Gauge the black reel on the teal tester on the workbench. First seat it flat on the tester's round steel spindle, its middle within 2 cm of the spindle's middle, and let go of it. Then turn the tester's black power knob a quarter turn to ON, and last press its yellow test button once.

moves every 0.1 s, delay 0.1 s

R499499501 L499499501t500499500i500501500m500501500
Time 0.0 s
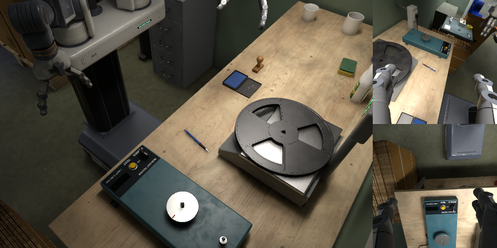C552 R411648393500600501562500578126t500425646i512574647m488574647e405597415 L542628464457557430410480539126t500575645i512426647m488426647e545599517

L500501500499500499500t500491500i500509500m500509500
L501504500499500497500t500488500i500512500m500512500
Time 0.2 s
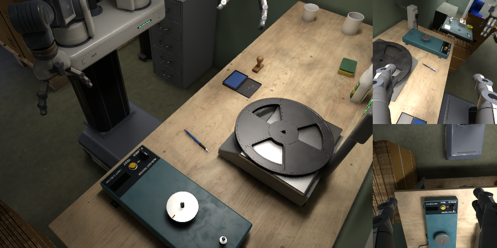C552 R411648393500600501562500578126t500425646i512574647m488574647e405597415 L542628464457557430410480539126t500574646i512427647m488427647e545599517

L503510499498500494500t500489500i500511500m500511500
L504516497496500490500t500491500i500511500m500511500
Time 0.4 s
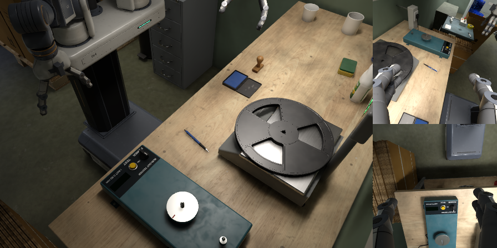C552 R411648393500600501562500578126t500425646i512574647m488574647e405597415 L542629464458557429410483539112t500565646i512436647m488436647e545600517

L506523496494501486500t500493500i500511500m500511500
L507527495494501483500t500494500i500511500m500511500
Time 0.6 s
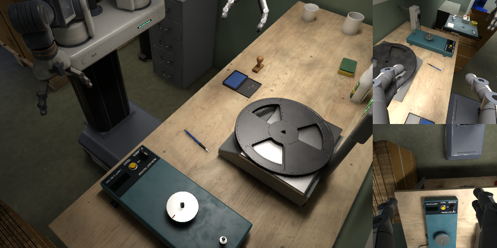C552 R411648393500600501562500578126t500425646i512574647m488574647e405597415 L544633463463558427409491540102t500561646i512442647m488442647e544602517

L508530495493501482500t500494500i500511500m500511500
R500499500 L509531495493501482500t500494500i500511500m500511500
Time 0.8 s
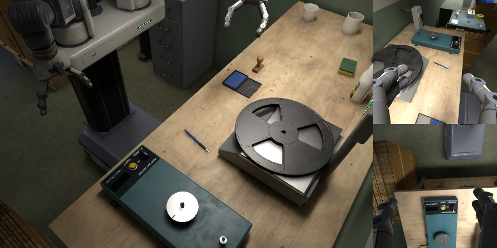C552 R411648393500600501562500578126t500425646i512574647m488574647e405597415 L545639462469559425409504541091t500557646i512448647m488448647e542607517

L509532495493501481500t500493500i500511500m500511500
L509532495494501481500t500492500i500511500m500511500
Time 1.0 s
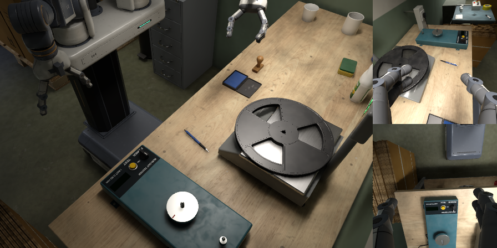C552 R411648393500600501562500578126t500425646i512574647m488574647e405597415 L548646461476558422410517541081t500553646i512455647m488455647e540612518

L509531495494501481500t500491500i500512500m500512500
L509531495494500481500t500491500i500512500m500512500
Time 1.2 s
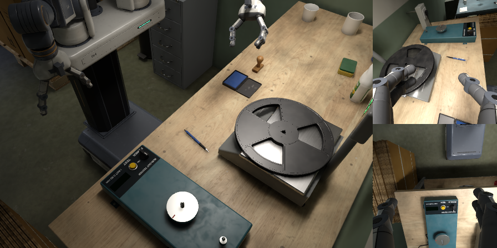C552 R411648393500600501562500578126t500425646i512574647m488574647e405597414 L550653459483557420414531541071t500549646i512461647m488461647e537618518

L509531494493500481500t500491500i500510500m500510500
L508531494494501481500t500491500i500506500m500506500
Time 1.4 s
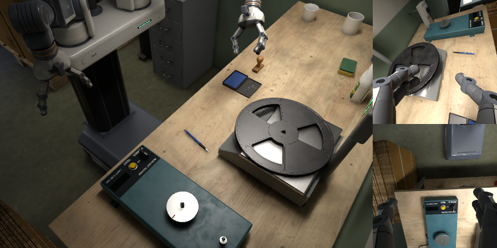C552 R411648393500600501562500578126t500425646i512574647m488574647e405597415 L552659458490555417419544539058t500543646i512468647m488468647e535624519

L509530495494501481500t500489500i500504500m500504500
L509530495495500481500t500495500i500501500m500501500
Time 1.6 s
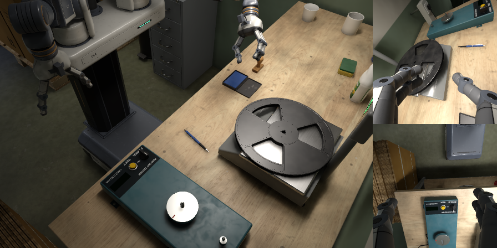C552 R411648393500600501562500578126t500425646i512574647m488574647e405597415 L554666457496553415426556538049t500538646i512472647m488472647e533631519

L509530495495500481500t500493498i500507498m500507498
L509530494495500480500t500495500i500501500m500501500
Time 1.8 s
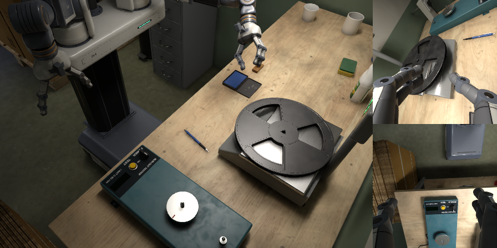C552 R411648393500600501562500578126t500425646i512574647m488574647e405597415 L556672455503549413434566535044t500534646i512473647m488473647e531638519

L509529493495500480500t500493499i500505499m500505499
L508529493495500480500t500487497i500508498m500508498
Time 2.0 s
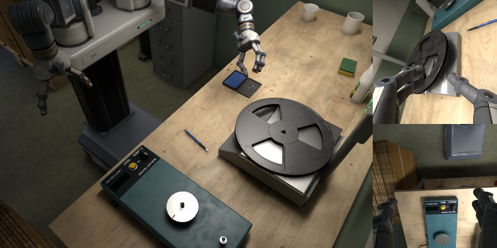C552 R411648393500600501562500578126t500425646i512574647m488574647e405597415 L558678454510545411444576533038t500530645i512475646m488475646e530645519

L508528493496500481500t500499500i500498500m500498500
L508528492496500481500
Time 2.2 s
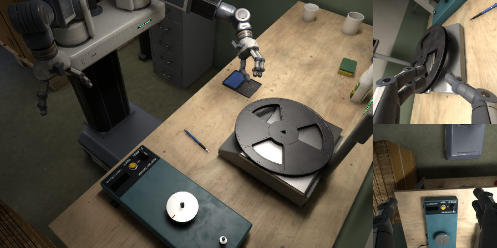C552 R411648393500600501562500578126t500425646i512574647m488574647e405597415 L560684452515540410455584530027t500523644i512479645m488479645e528652518

L508525491497500481500
L507521490497500481500
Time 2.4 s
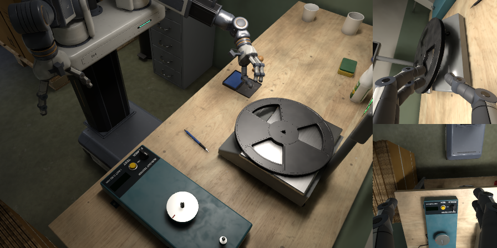C552 R411648393500600501562500578126t500425646i512574647m488574647e405597415 L562690451520535409466590527034t500526645i512475646m488475646e528659517

L506516490497499483500
L505511490498499485500
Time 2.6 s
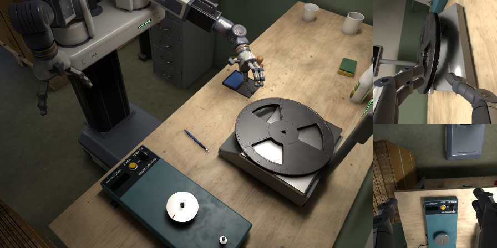C552 R411648393500600501562500578126t500425646i512574647m488574647e405597415 L563694448524530408478594525037t500528645i512474646m488474646e527665516

L503506492498499489500
L502503494499499492500
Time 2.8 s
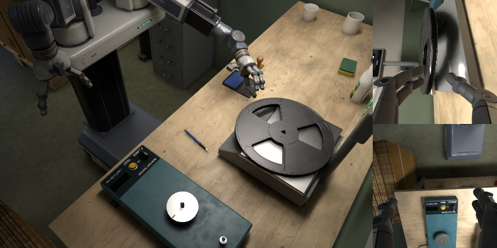C552 R411648393500600501562500578126t500425646i512574647m488574647e405597415 L564696446528527408487596524037t500528645i512474646m488474646e527669514

L500500496
L500499498500500498500
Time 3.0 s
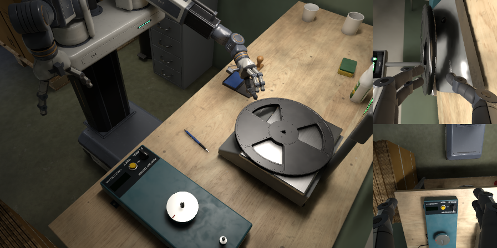C552 R411648393500600501562500578126t500425646i512574647m488574647e405597415 L565697445530525408492597523037t500528645i512474646m488474646e526672513

hold
hold
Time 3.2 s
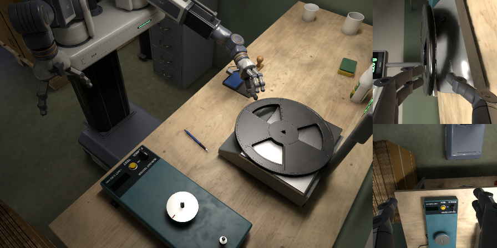C552 R411648393500600501562500578126t500425646i512574647m488574647e405597415 L565697445530524408493597523037t500528645i512474646m488474646e526672512

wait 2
L499498501
L499497501
L499497501
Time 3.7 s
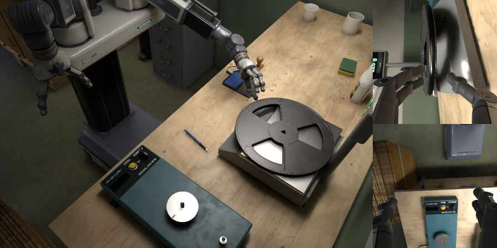C552 R411648393500600501562500578126t500425646i512574647m488574647e405597415 L565697445530524408493597523037t500528645i512474646m488474646e526672512

L499498501
hold
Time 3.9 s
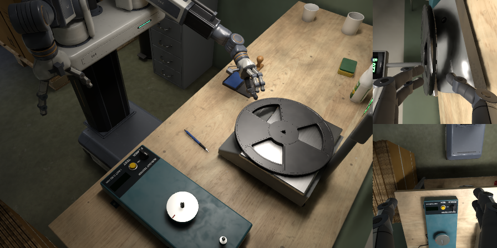C552 R411648393500600501562500578126t500425646i512574647m488574647e405597415 L565697445530524408493597523037t500528645i512474646m488474646e526672513

hold
L500499500
L501500496
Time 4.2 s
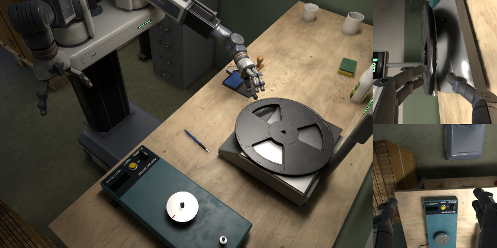C552 R411648393500600501562500578126t500425646i512574647m488574647e405597415 L565697445530524408493597523037t500528645i512474646m488474646e526671513

L502501490
L505502481
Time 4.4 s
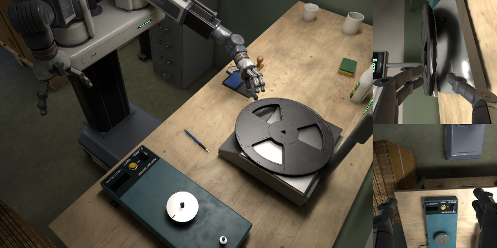C552 R411648393500600501562500578126t500425646i512574647m488574647e405597415 L565697444530524408493597523037t500528645i512474646m488474646e526672512

L507501476t500496500i500503500m500503500
L506500478t500495500i500504500m500504500
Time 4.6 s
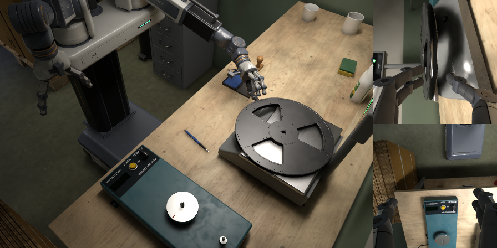C552 R411648393500600501562500578126t500425646i512574647m488574647e405597415 L566698440530524408493597523037t500528645i512474646m488474646e527672509

L504499484i500504500m500504500
Lt500495500i500504500m500504500
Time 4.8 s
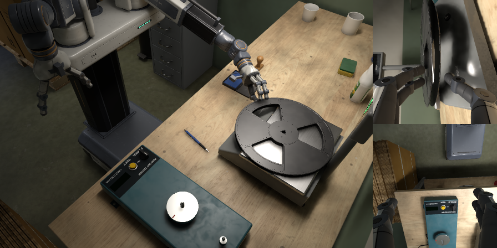C552 R411648393500600501562500578126t500425646i512574647m488574647e405597415 L567698435530524408492597523031t500524645i512476646m488476646e529673505

Lt500495500i500504500m500504500
Lt500495500i500504500m500504500
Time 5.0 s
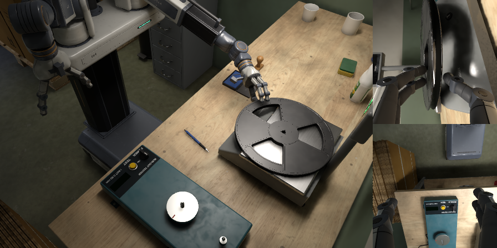C552 R411648393500600501562500578126t500425646i512574647m488574647e405597415 L568698434530524408493597523026t500522645i512478646m488478646e530673503

L500499500t500495500i500504500m500504500
L500499500t500495500i500504500m500504500
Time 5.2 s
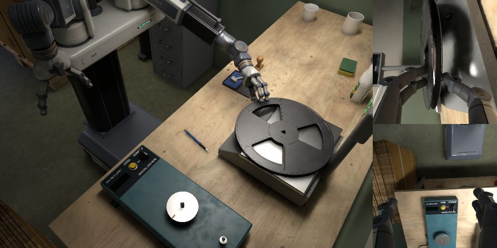C552 R411648393500600501562500578126t500425646i512574647m488574647e405597415 L568698434530524408493597523021t500519645i512481646m488481646e530673503

Lt500495500i500504500m500504500
Lt500501500i500504500m500504500
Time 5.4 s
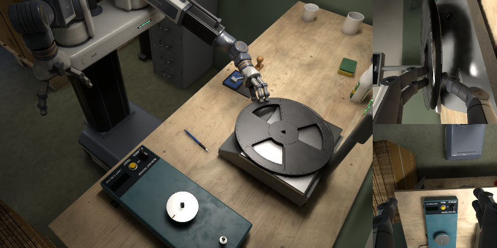C552 R411648393500600501562500578126t500425646i512574647m488574647e405597415 L568698434530524408493597523016t500516645i512483646m488483646e530673503

Lt500501500i500499500m500501500
Lt500490496i500506498m500506498
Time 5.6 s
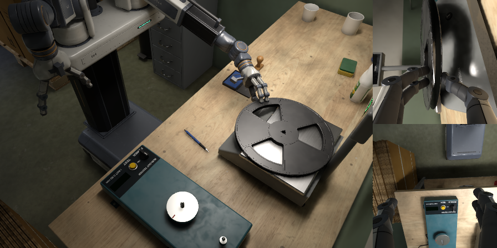C552 R411648393500600501562500578126t500425646i512574647m488574647e405597415 L568698434530524408493597523016t500517646i512484647m488484647e530673503

Lt500479491i500512495m500512495
Lt500474486i500519492m500518492
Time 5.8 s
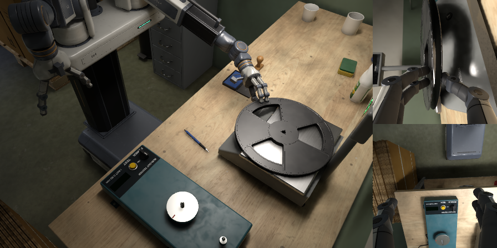C552 R411648393500600501562500578126t500425646i512574647m488574647e405597415 L568698434530524408493597523014t500515645i512484646m488484646e530673503

Lt500476487
hold
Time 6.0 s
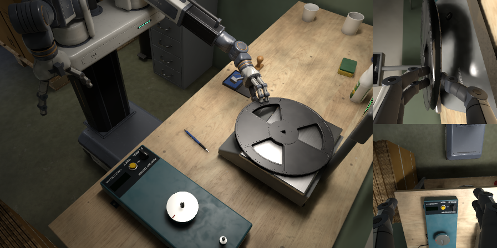C552 R411648393500600501562500578126t500425646i512574647m488574647e405597415 L568698434530524408493597523012t500513645i512485646m488485646e530673503

L499498501499500500500t500477488
L499496501497500499500
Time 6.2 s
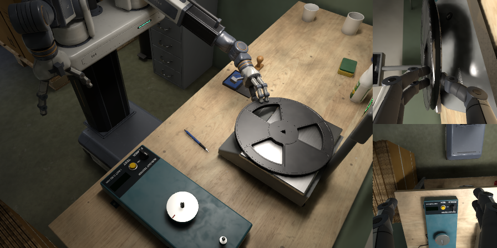C552 R411648393500600501562500578126t500425646i512574647m488574647e405597415 L568698434530524408493597523012t500513645i512485646m488485646e530673503

L499493501494500498500
L499490502491500497500
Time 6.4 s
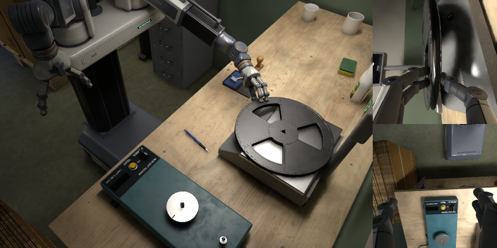C552 R411648393500600501562500578126t500425646i512574647m488574647e405597415 L568697434530521407494598520011t500513645i512485646m488485646e529674503

L498488502487500496500
L497486503484501495500
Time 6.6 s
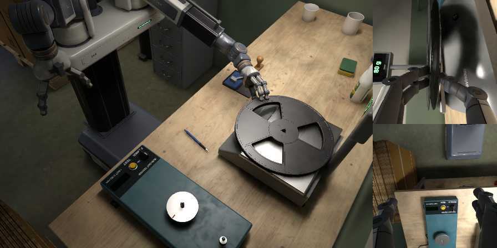C552 R411648393500600501562500578126t500425646i512574647m488574647e405597415 L568695434530514406496599513011t500512644i512484646m488484646e529675504

L496484503483500494500t500479490i500520492m500519492
L496485503484500495500
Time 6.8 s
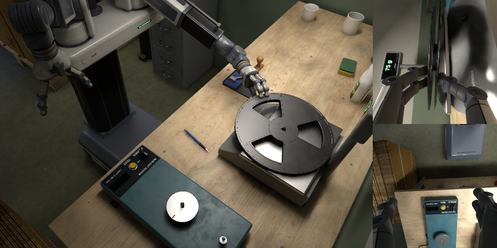C552 R411648393500600501562500578126t500425646i512574647m488574647e405597415 L567692434530502405499600502010t500511643i512483647m488483647e529679504

L495487501486500495500t500482492i500522490m500522490
L494488499488500496500
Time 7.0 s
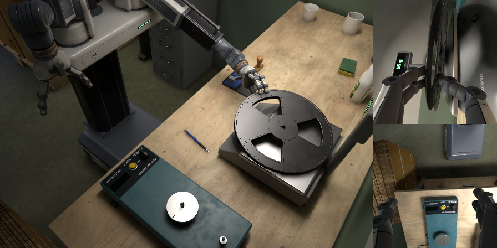C552 R411648393500600501562500578126t500425646i512574647m488574647e405597414 L566689435531492405502600492010t500509642i512482648m488482648e528682505

L487488492490501497500t500485493i500525488m500524488
L478488482492503497500
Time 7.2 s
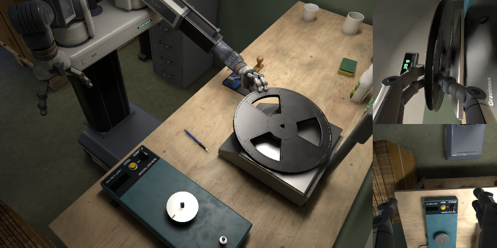C552 R411648393500600501562500578126t500425646i512574647m488574647e405597415 L566688435530485406504599486009t500508642i512482648m488482648e528684504

L469491472494505498500
L462495465496506499500t500487495m500525488
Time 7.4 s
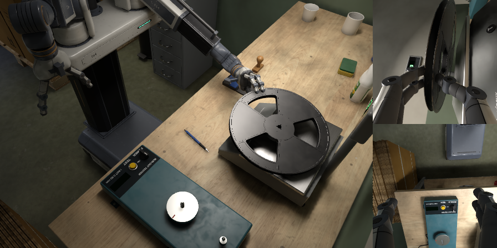C552 R411648393500600501562500578126t500425646i512574647m488574647e405597415 L560685430528479406506598480009t500508641i512482648m488482648e526685501

L459497462498507499500
L458498461499507500500
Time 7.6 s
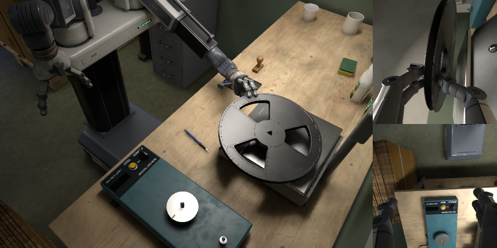C552 R411648393500600501562500578126t500425646i512574647m488574647e405597415 L552685422524478405505597478009t500508641i512482648m488482648e521686496

L458498461499508500500
L458498461499508500500
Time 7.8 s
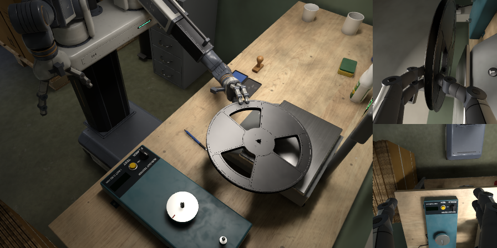C552 R411648393500600501562500578126t500425646i512574647m488574647e405597415 L544685414519478404504598478009t500508642i512482648m488482648e517686490

L458498461499508499500
L458499461499508499500t500488496i500526487m500525487
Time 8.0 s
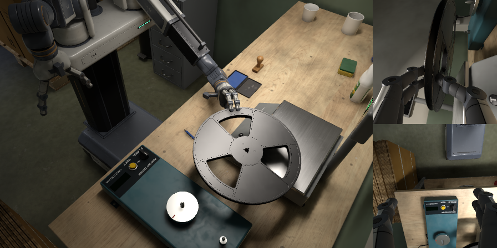C552 R411648393500600501562500578126t500425646i512574647m488574647e405597415 L537684408515478404503598478009t500508642i512482648m488482648e512686483

L459499461499509500500
L459499461499509500500
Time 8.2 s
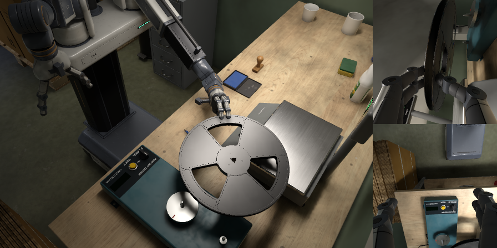C552 R411648392500600501562500578126t500425646i512574647m488574647e405597415 L526685398508478403502598478009t500508642i512482648m488482648e508686477

L459500461499509500500
L458500461499509500500
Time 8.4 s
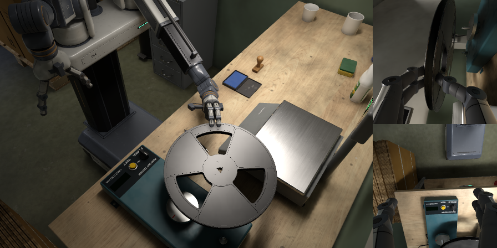C552 R411648392500600501562500578126t500425646i512574647m488574647e405597415 L518685390502478402501598478010t500509642i512482648m488482648e504686470

L461500463499509500500
L465499468499508500500t500489497i500526486m500526487
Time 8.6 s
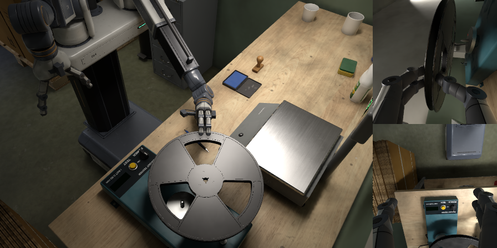C552 R411648392500600501562500578126t500425646i512574647m488574647e405597415 L509685382496478403499598478010t500509642i512482648m488482648e501687463

L474498476498506499500
L482498484498504499500
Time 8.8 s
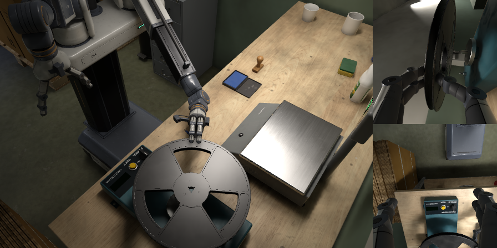C552 R411648392500600501562500578126t500425646i512574647m488574647e405597415 L502686375491478403498598478010t500509642i512482648m488482648e498687456

L491498492499502500500
L496498498
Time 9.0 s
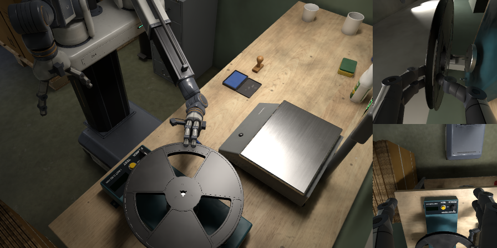C552 R411648392500600501562500578126t500425646i512574647m488574647e405597415 L499686372489478403498597478010t500510643i512483647m488483648e496688452

hold
hold
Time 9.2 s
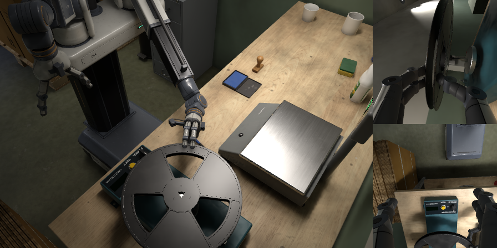C552 R411648392500600501562500578126t500425646i512574647m488574647e405597415 L499686372489478403498598478010t500510643i512483647m488483648e495687452

L500498501
L500499501498500500500
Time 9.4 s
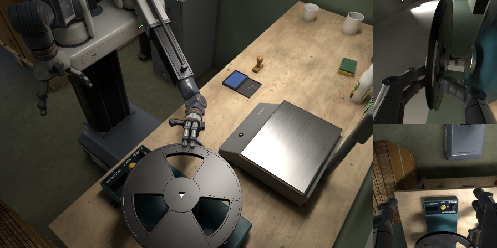C552 R411648392500600501562500578126t500425646i512574647m488574647e405597415 L499686372489478403498598478010t500510643i512483647m488483648e495687452

L500502501497500501500
L500507502496500501500
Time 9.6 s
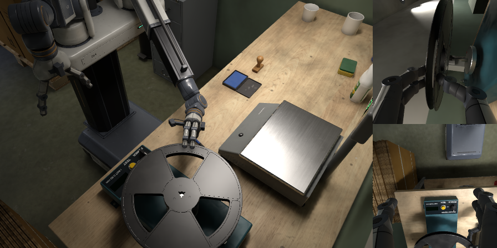C552 R411648392500600501562500578126t500425646i512574647m488574647e405597415 L499686372489477403498597478010t500510643i512483647m488483648e495688451

L499511501
L499514501497500501500m500526486
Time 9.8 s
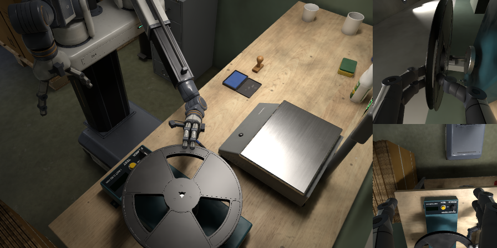C552 R411648392500600501562500578126t500425646i512574647m488574647e405597415 L499688372489476404497597476010t500510643i512483647m488483648e495690451

L499515501
L500515501
